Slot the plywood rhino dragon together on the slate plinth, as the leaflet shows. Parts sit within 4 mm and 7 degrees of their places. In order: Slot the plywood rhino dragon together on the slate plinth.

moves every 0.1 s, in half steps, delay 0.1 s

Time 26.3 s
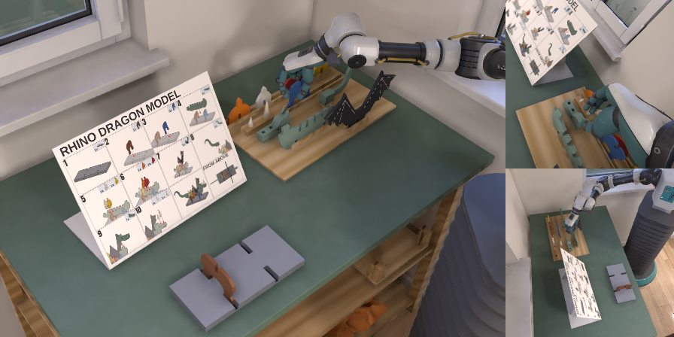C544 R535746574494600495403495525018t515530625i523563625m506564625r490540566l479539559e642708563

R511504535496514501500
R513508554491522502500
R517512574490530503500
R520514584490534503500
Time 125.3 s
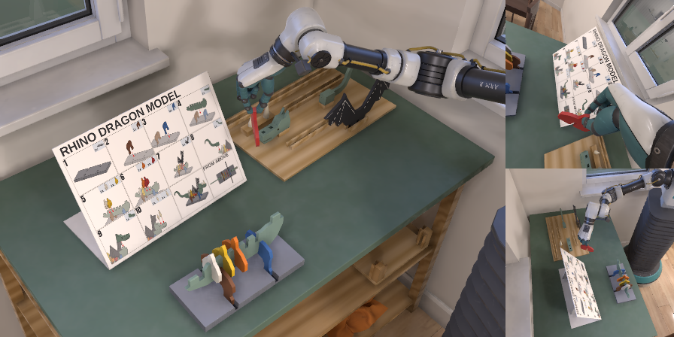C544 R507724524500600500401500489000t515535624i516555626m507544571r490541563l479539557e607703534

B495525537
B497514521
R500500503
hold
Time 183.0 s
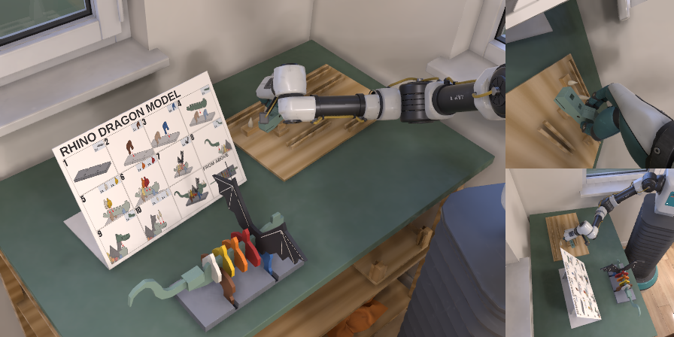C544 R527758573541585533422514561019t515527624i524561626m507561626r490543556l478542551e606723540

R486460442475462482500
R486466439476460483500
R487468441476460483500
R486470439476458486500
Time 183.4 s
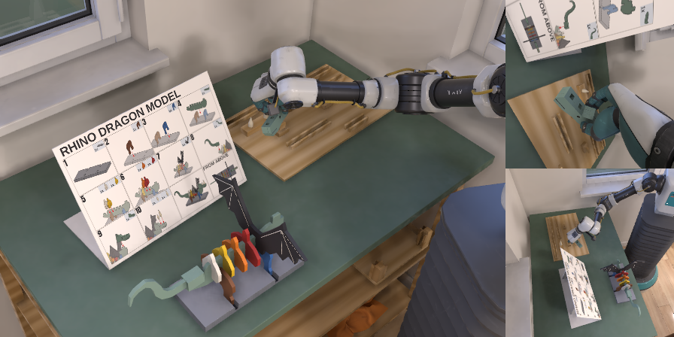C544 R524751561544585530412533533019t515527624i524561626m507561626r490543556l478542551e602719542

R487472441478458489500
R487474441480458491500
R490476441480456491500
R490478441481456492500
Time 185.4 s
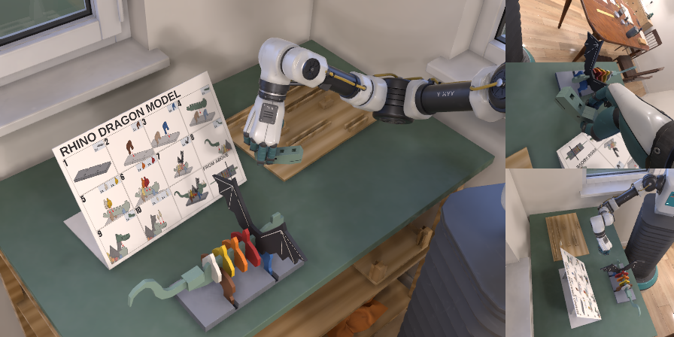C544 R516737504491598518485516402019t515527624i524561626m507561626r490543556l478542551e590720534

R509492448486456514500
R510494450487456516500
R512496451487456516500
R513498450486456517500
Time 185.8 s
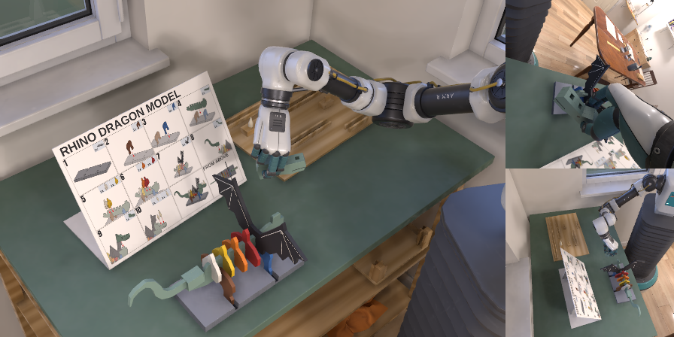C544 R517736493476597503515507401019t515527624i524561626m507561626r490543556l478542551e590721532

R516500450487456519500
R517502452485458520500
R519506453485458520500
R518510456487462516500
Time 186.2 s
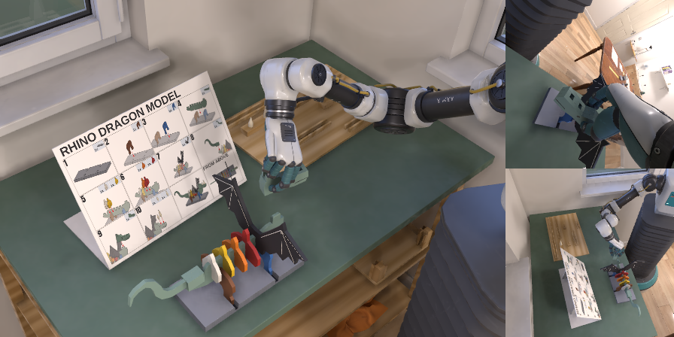C544 R520736483465592484545501411019t515527624i524561626m507561626r490543556l478542551e590724530

R516514463489468515500
R512516474492476512500
R510518484495486507500
R508516491497494503500
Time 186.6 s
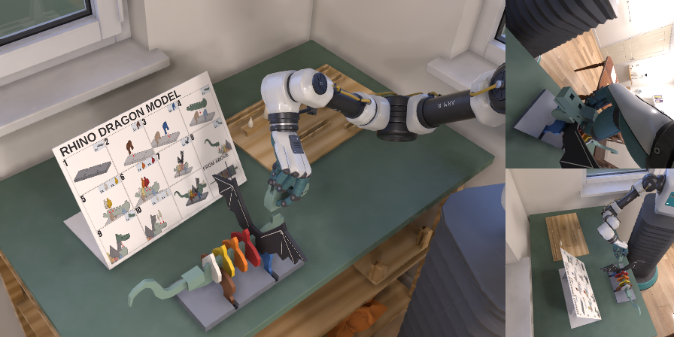C544 R522740476461587470563501422019t515527624i524561626m507561626r490543556l478542551e592727528

R503506495498498501500
hold
R502496499
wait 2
R502498499502500499500
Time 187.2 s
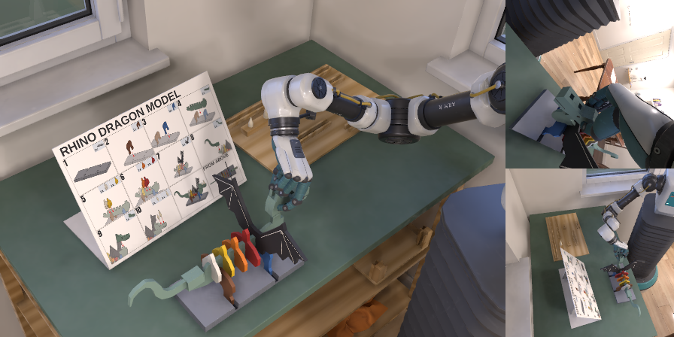C544 R523742475461587468564500423019t515527624i524561626m507561626r490543556l478542551e593729527

R502500499502500496500
R500506497502500493500
R500510497502500490500
R502514499
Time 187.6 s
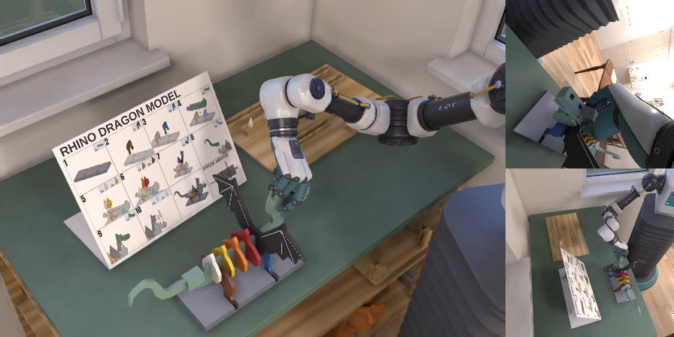C544 R523743475464588469564499423019t515527624i524561626m507561626r490543556l478542551e592729525

R502514499
R503516500
R503514500
R503514500
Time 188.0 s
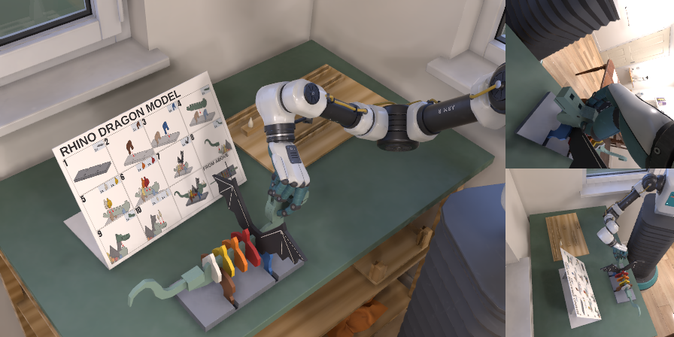C544 R523746475466589470564498423019t515527624i524561626m507561626r490543556l478542551e592731523

R503514500
R503512500
R502508499
hold
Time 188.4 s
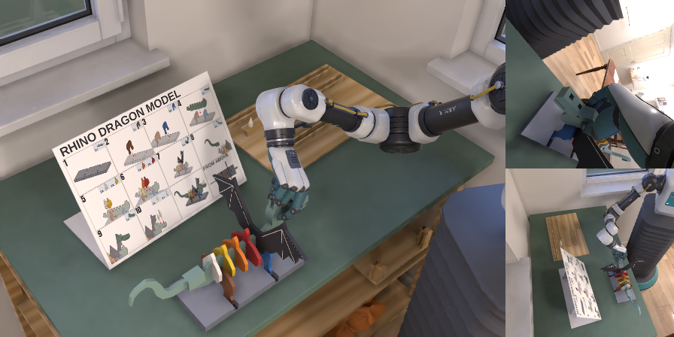C544 R523750476466589470564498423019t515527624i524561626m507561625r490543556l478542551e594732523

hold
hold
Rt501509498i499495499m499496498
Rt499500500i500499500m500499500
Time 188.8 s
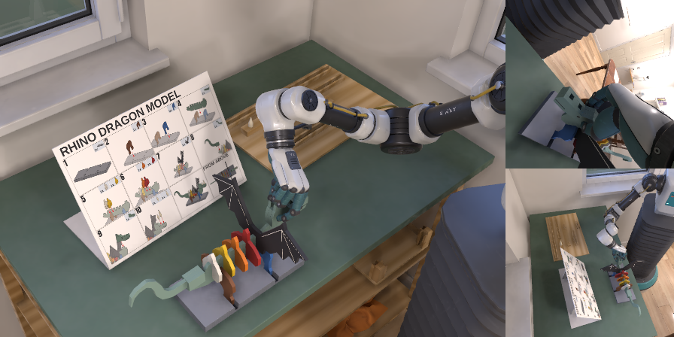C544 R523750476466589470564498423019t515527624i524561626m506561625r490543556l478542551e594732522

Rt500498500i500502500m500502500
Rt500496500i500504500m500504500
Rt501495500i500510500m500509500r500499502l500499502
Rt500497500i500508500r500497503l500498504
Rt500501500i500504499m500504500r500498506l500499503
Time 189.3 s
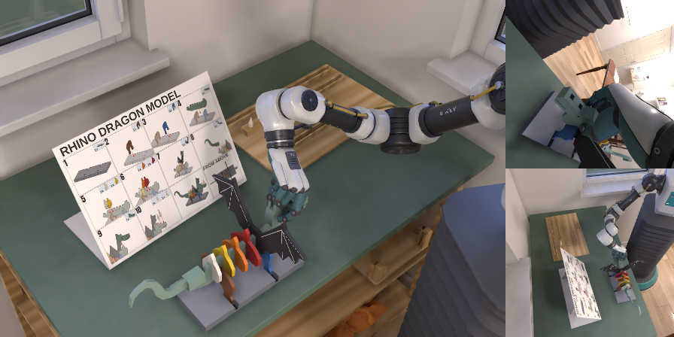C544 R523751476466589470564498423029t515522624i524566626m506566626r490543556l478541552e594732522

Rr500499503l501498503
Rr500500502l501498503
Rt500501500r500500502l501499503
hold
Rr500500502
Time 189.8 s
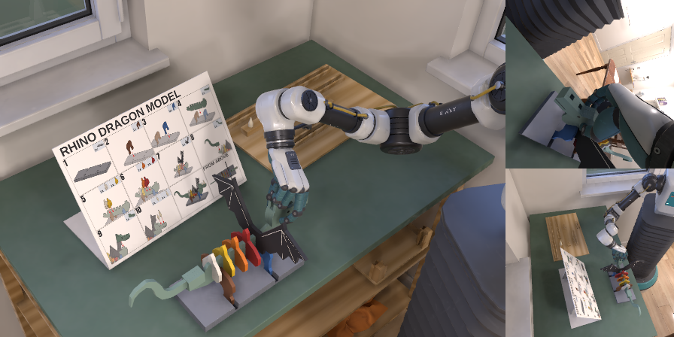C544 R523751476466589470564498423032t515523624i524570625m506570626r490540562l479538558e594732522

Rr500500502l500500501
Rr500500502l500500501
R503488497r500500502
R503476497l500501501
R502458499
R500446500499500498500
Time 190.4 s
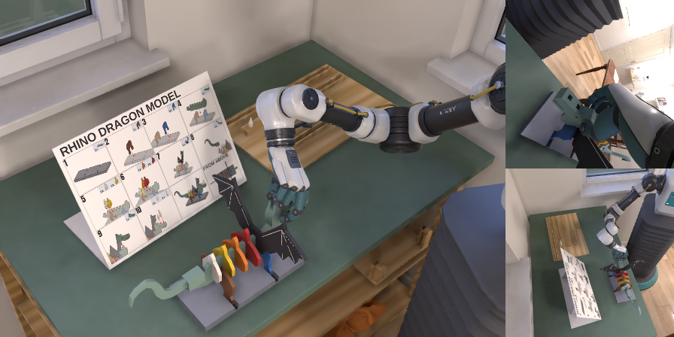C544 R523749476466589470564498423032t515523624i524570625m506570626r490540566l478539559e593731523

R496444514499510496500
R493452529499520493500
R487464544500528490500
R485480551500534487500t500504500i500496500m500496499
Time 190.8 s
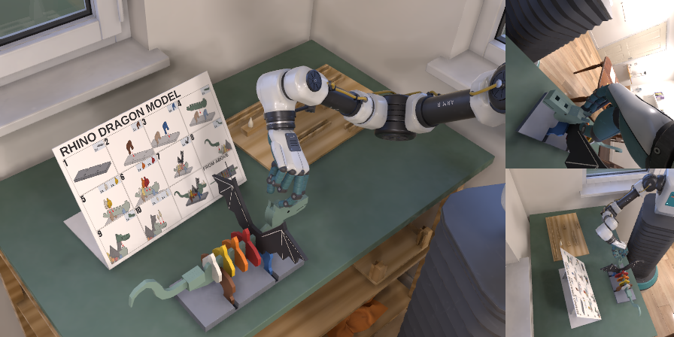C544 R522738480467590472556495417032t515524624i524570625m506570626r490540566l478539560e591723532

R485492554500536487500
R486496555500536487500t500502500i499500500m500499500
R486500555498536488500t500506499i499498500m500497500r500500499l501500499
R485502557498536488500t500502500i500499500m500499500r500499500l501500500
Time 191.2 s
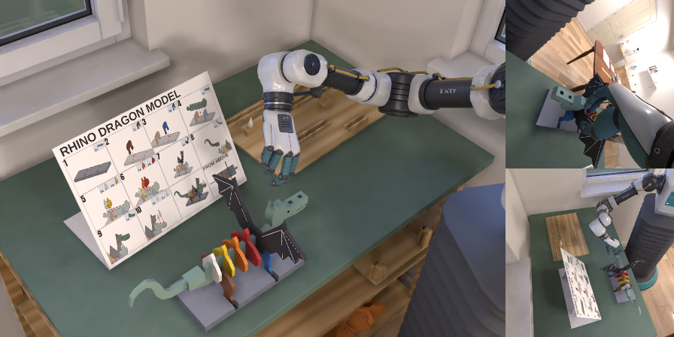C544 R518736492470593480533491406026t515527624i523568625m506567625r490540566l478539560e596715542

R486504558500536487500t500507499i500496500m500497499r500500499l500500498
R487506560500536487500t500498500i501500500m500500501r500500501l500500501
R487508560500536490500m500501500l500500501
R488508561500536490500t500496501i500501500
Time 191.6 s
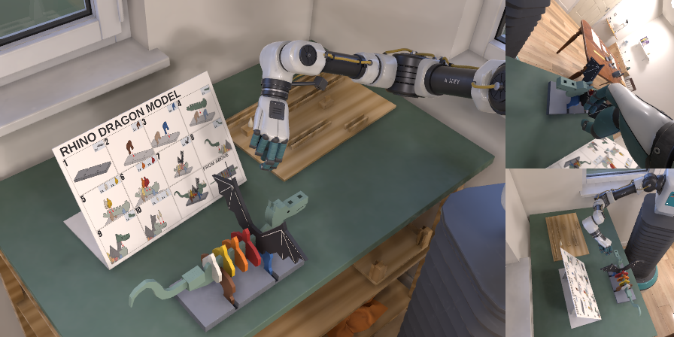C544 R515738503474595486510488401018t515532624i523565625m506565625r490540565l479539559e599709547

R488508561500536490500
R488510561498536488500
R490512563500536490500
R490512563500536490500
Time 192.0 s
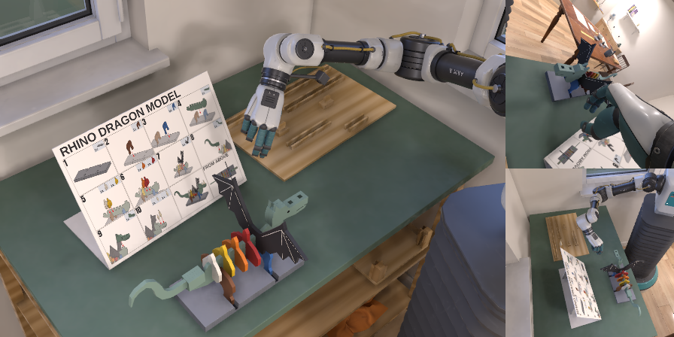C544 R512741519479597492479488403023t515528625i524566625m506566625r490540566l479539560e604700554

R492514566500538490500
R492516566500538490500
R492516566501536492500
R492516569501536492500
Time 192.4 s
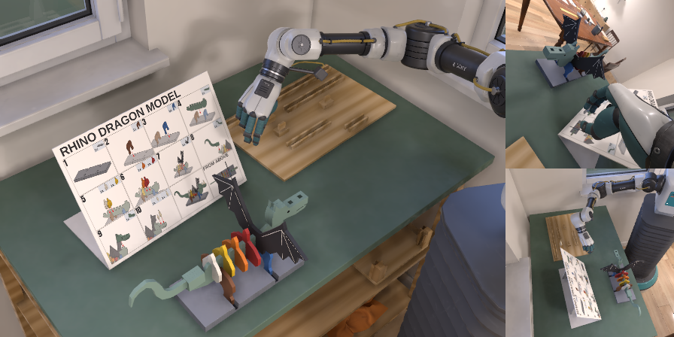C544 R510745533485599496453490412023t515528625i524566625m506566625r490540566l479539560e606695556

R493518570499536493500
R495520572499538493500
R496520571499538493500
R498522569499538493500
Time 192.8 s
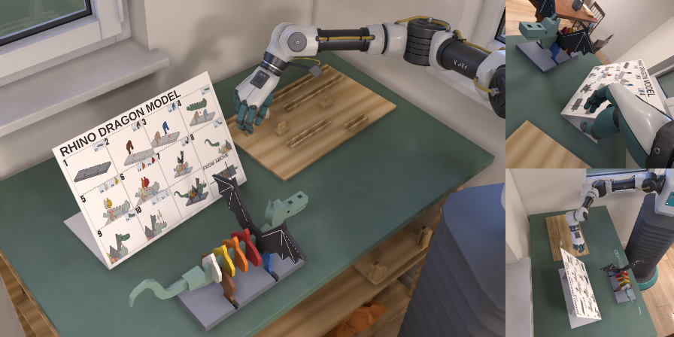C544 R509749546489599498434492425023t515528625i524566625m506566625r490540566l479539560e607694557

R499524571499538493500
R500526572499538493500
R500530572499536493500
R500532572501536494500
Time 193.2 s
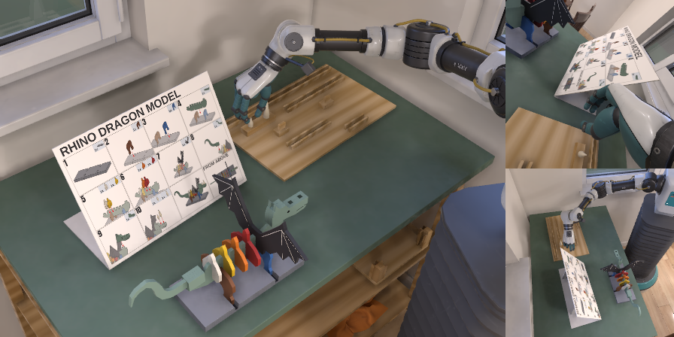C544 R508754562495600499416495446023t515528625i524566625m506566625r490540566l479539560e607697556

R502534568501534494500
R504536561502532496500
R504538549500524497500
R502534534502518499500
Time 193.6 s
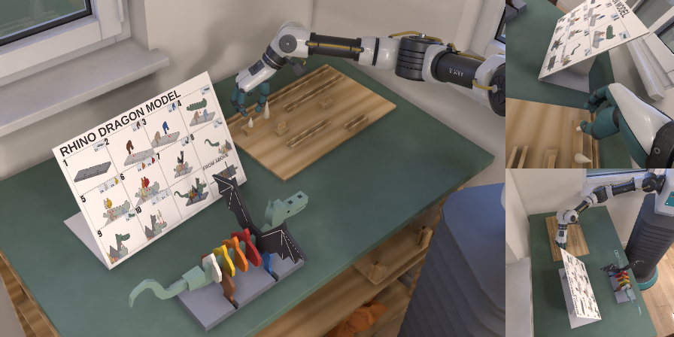C544 R508764578499600499404499471023t515528625i524566625m506566625r490540566l479539560e601705551

R503526516502510499500
R504516505
R503506500
R503500497500502500500
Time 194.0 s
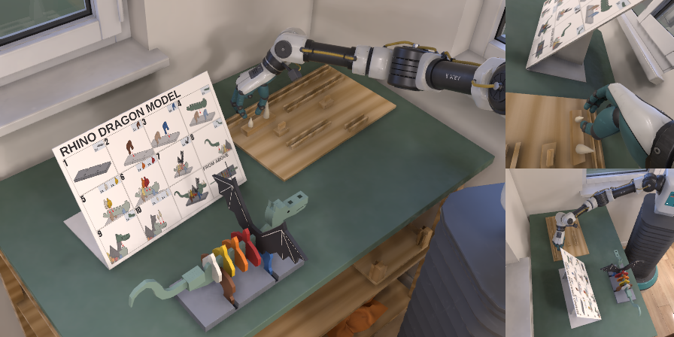C544 R508769582500600500403500477023t515528625i524566625m506566625r490540566l479539560e599707548

hold
hold
hold
hold
hold
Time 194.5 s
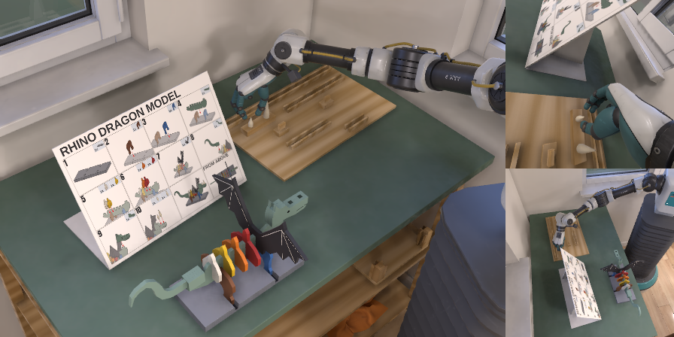C544 R508769582500600499403500478023t515528625i524566625m506566625r490540566l479539560e599707548

R503494497
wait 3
R505500496501500502500
R505506496
R505516496
R503524495
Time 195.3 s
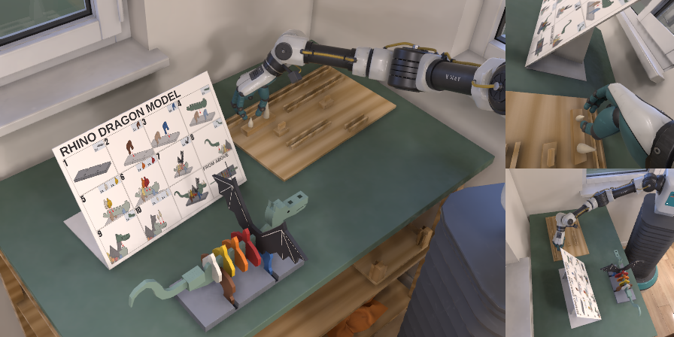C544 R509770582500600500403500478023t515528625i524566625m506566625r490540566l479539560e599708548

R502524496
R502520496
R503512497
R503504497
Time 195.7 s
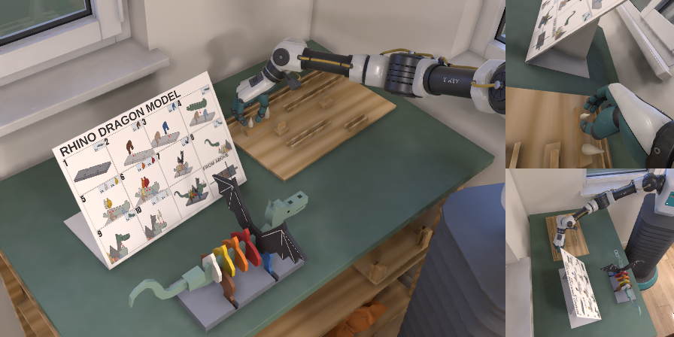C544 R509776582500600500403500478023t515528625i524566625m506566625r490540566l479539560e596710545

hold
R505498496
Rt500506500i500496501m500496501
hold
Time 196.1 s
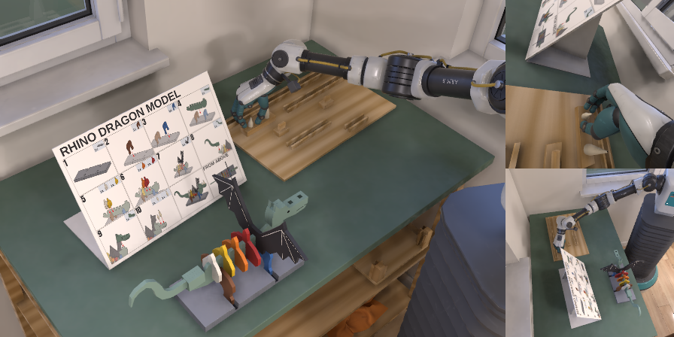C544 R508777582499600500403499478023t515528625i524566625m506566625r490540566l479539560e596711545

Rt500506500i500494500m500495500
Rt500505500i500493500m500494500
Rt500505500i500493500m500494500
Rt500503500i500493500m500494500
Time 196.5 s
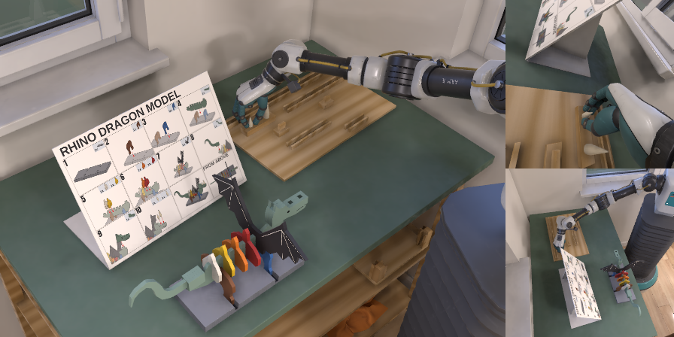C544 R509777582499600500403499478010t515535625i524559626m506560626r490540566l479539560e596711545

Rt500502499i500496499m500499499
Rt500505498m500499499r500500498l500500499
Rl500500498
Rt501505499r500500497l500500498
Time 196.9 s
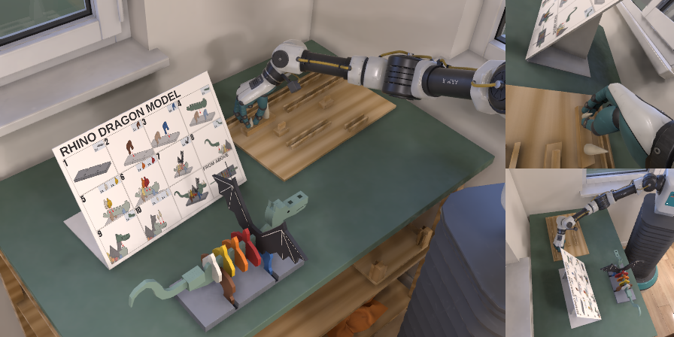C544 R509777582499600500403499478007t515535625i524556626m507558626r490540565l478539559e596711545

Rr500501498l501500498
hold
hold
R502486496
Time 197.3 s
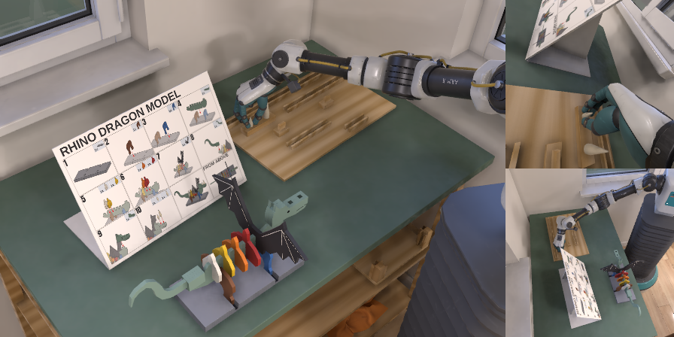C544 R509777582499600500403499478007t515535625i525557626m507558626r490541563l479539557e596711545

R502476496
R505464496
R503458495
R502456490502502499500
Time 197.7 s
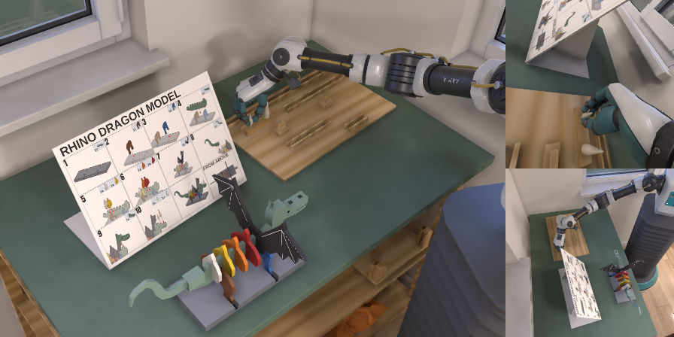C544 R509773582500600500403500478007t515535625i525557626m507558626r490541563l479539557e599708548

R499462483500504500500
R497474471500510500500t502504498i499496498r500500499
R494486461500514500500
R493496457500514500500
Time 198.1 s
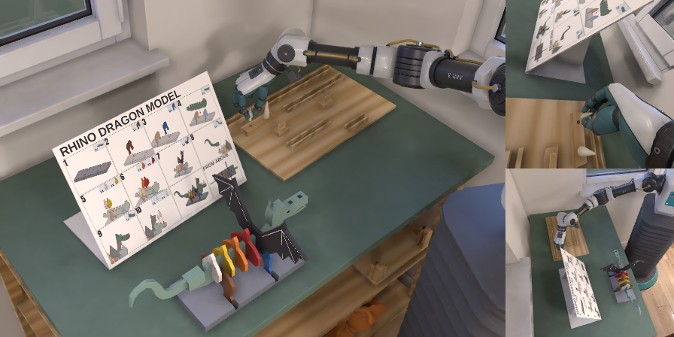C544 R508767579500600500402500481007t515535625i525557626m507558626r490541563l479539557e603706551

R494500461498512501500
R496502467498510501500
R497502471500510500500
R499502480
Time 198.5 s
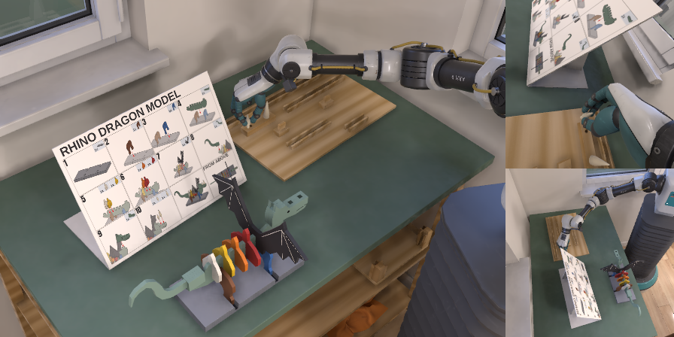C544 R506767572499600500401499490007t515535624i525556626m506557626r490541562l479539557e607708551

R500500487500504500500
hold
hold
hold
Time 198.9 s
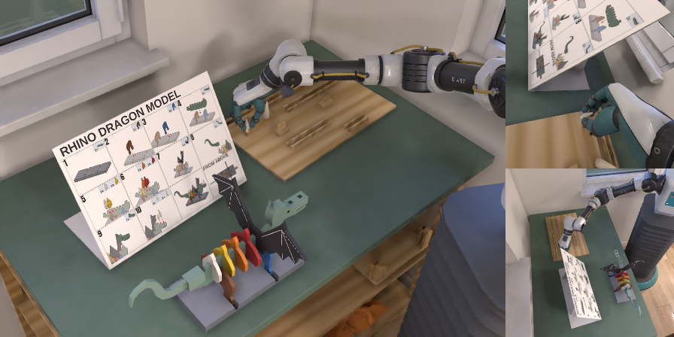C544 R506768569500600500400500494007t515535624i525556626m506557626r490541562l479539557e607709550

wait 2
B493504500
B480510501
R508492494501500502500 B467516502
B457521502
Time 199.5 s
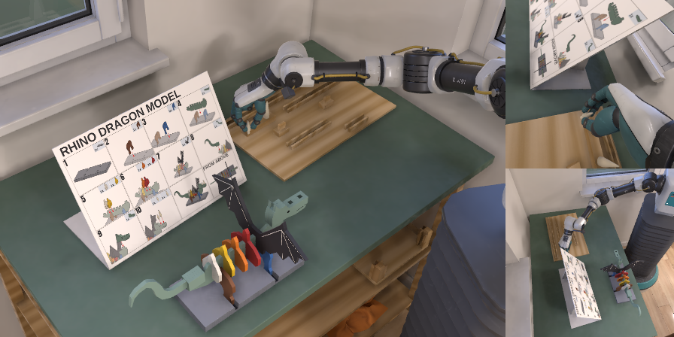C544 R510769567500600499400500493007t515535624i525556626m506557626r490541562l479539557e616709549

B450525502
B447526502
B451524502
B458520502
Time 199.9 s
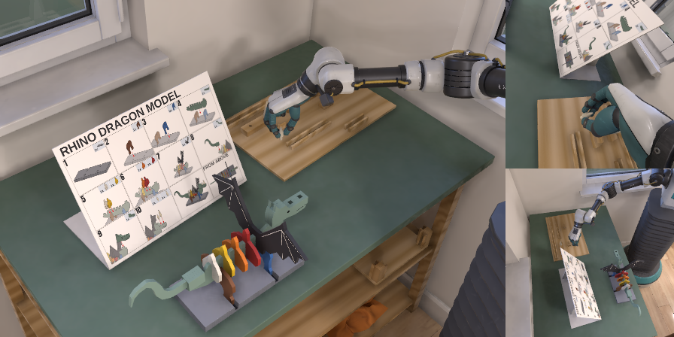C544 R532767561499600500400499493007t515535624i525556626m506557626r490541562l479539557e633709544

B469515502
B482509501
R492502499
hold
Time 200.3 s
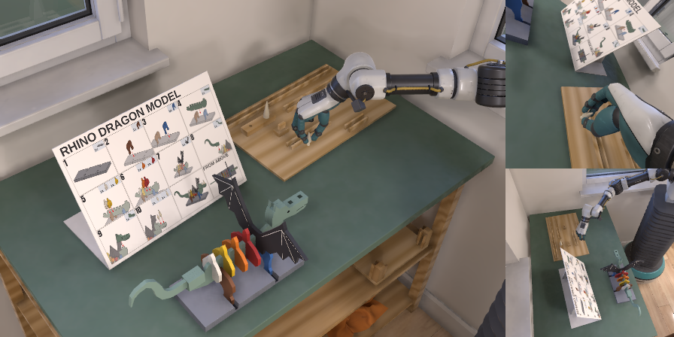C544 R547768556499600500400499492007t515535624i525556626m506557626r490541562l479539557e647710538

hold
hold
hold
hold
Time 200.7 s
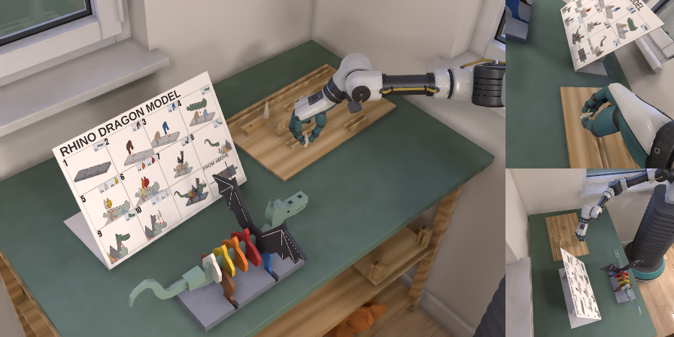C544 R545769557500600500400500492007t515535624i525556626m506557626r490541562l479539557e647710539

hold
hold
hold
hold
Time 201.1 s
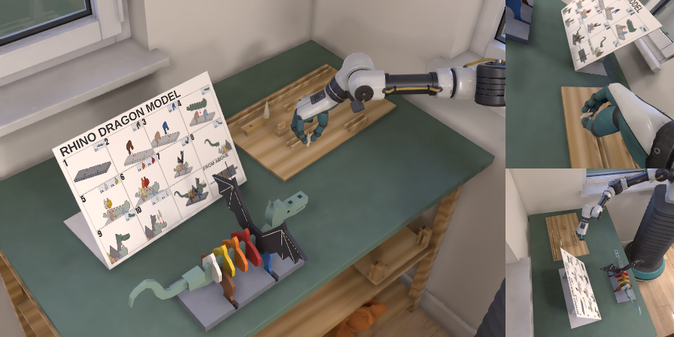C544 R546768556499600500400499492007t515535624i525556626m506557626r490541562l479539557e647710539

R502492493500502500500
R500484487500504500500
R498476476500508500500
R494470464500512500500
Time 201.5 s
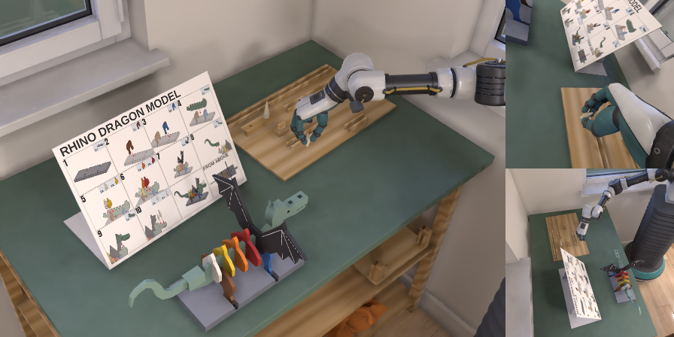C544 R545767556500600500400500494007t515535624i525556626m506557626r490541562l479539557e648709540

R492464450500518500500
R488458435500522500500
R485452419500528500500
R481446407500532500500
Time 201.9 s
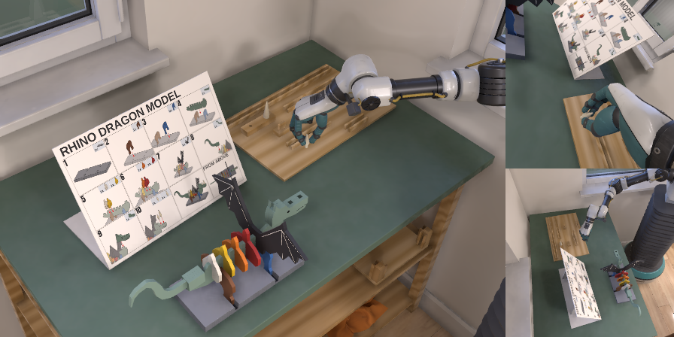C544 R543761546500600500400500505007t515535624i525556626m506557626r490541562l479539557e649710540

R479444403500534500500
R479444403501534502500
R478446404503534500500
R479450406502534499500
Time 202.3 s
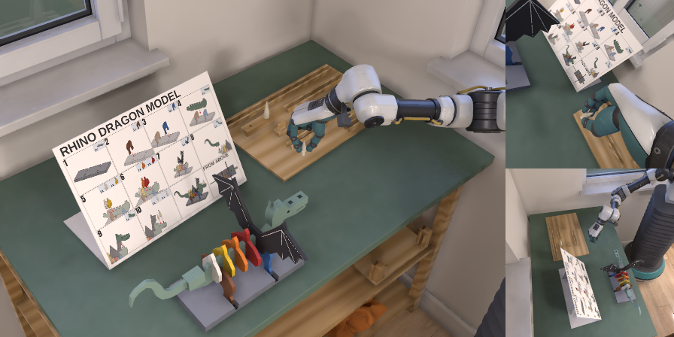C544 R539748525498600500405498532007t515535624i525556626m506557626r490541562l479539557e637728520

R479454406500534500500
R482458409500532500500
R482462409502532499500
R482464406502534499500
